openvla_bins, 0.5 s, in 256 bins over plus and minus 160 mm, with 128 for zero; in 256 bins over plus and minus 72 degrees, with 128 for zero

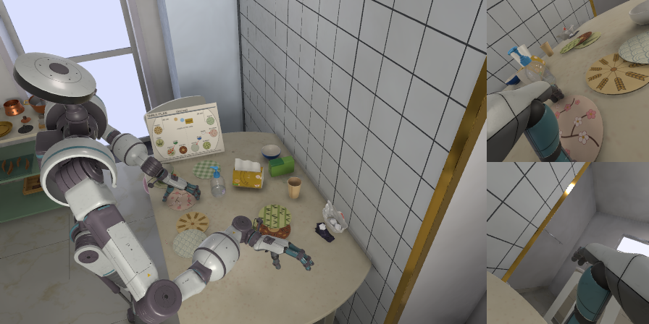R 195 404 1471, 57 80 16, 58 -26 -77, 119, tips 22 -31 141, 30 146 143, 5 147 143. L -332 198 2035, 5 77 64, -100 7 -2, 119, tips 22 28 143, 31 -148 142, 6 -150 142. Base. Camera 1441, -4 -77 -64

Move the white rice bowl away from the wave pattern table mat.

51 126 157 153 127 125 255 128 136 132 128 123 130 128 125 129 149 122 65 128 127 127 255 128 134 124 128 122 124 128 122 124 128 128 128
